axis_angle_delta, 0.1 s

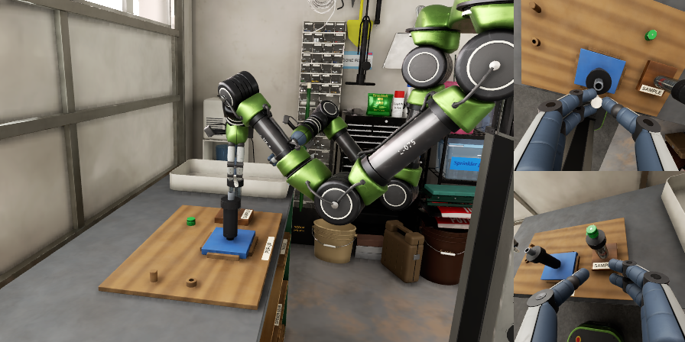R 508 -232 1012, 70 21 -68, 11 -98 -19, 27, tips 0 -23 145, 12 21 146, -12 21 146. L 587 -2 1018, 2 1 -100, 17 -98 0, 5, tips 0 11 145, 12 -12 146, -12 -10 146. Base. Camera 381 1000 1295, 14 -96 -25, -99 -15 3

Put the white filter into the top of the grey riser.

right position: 0.0 0.0 0.0; gripper: 2.8; thumb: 0.0 0.0 0.0; index: 0.0 0.0 0.0; middle: 0.0 0.0 0.0
left position: 0.3 0.0 -0.4; rotation: 0.04 -1.00 -0.01 6.4; gripper: 0.0; thumb: 0.0 -0.4 -0.1; index: 0.0 0.6 -0.2; middle: 0.0 0.2 0.0
base: 0.0 0.0 0.0
